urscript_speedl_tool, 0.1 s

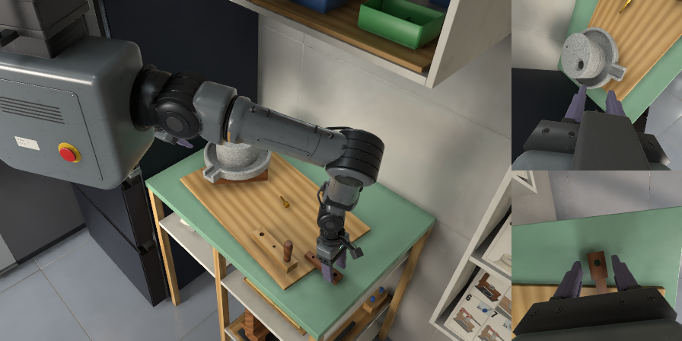R 236 1085 765, 15 98 -13, -66 0 -75, 54. L -198 874 1110, 49 77 41, -37 61 -71, 38. Base. Camera 1125, 0 67 74, 100 -1 0

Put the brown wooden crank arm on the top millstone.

speedl(in_tool([-0.010, -0.001, 0.059, 0.00, 0.00, 0.00]), a=5) # right
rq_move(218) # right
speedl(in_tool([0.000, 0.000, 0.000, 0.00, 0.00, 0.00]), a=5) # left
rq_move(151) # left
set_base([0.000, 0.000, 0.00])
